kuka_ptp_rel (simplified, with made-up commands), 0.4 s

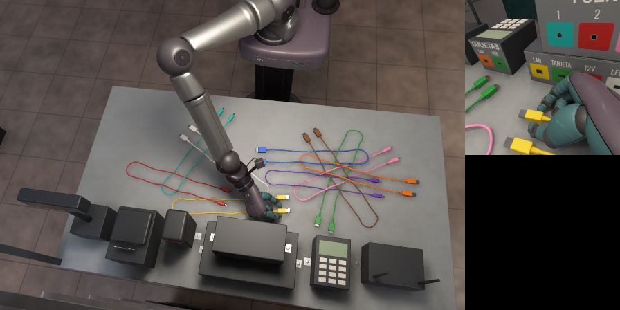R joints 42 83 39 91 74 20 -105, 579 90 813, -8 70 -70, 98 17 5, 9, tips 18 29 125, 15 63 126, 6 43 74, -10 40 67, -22 39 60. Torso joints 758. Base. Camera 884 68 1950, -38 -13 -91, -17 98 -7

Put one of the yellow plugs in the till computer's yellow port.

GRIP(0.0)
SET_thumb({thumb_x -0.2, thumb_y 4.2, thumb_z 0.2})
SET_index({index_x 0.8, index_y -7.7, index_z -0.6})
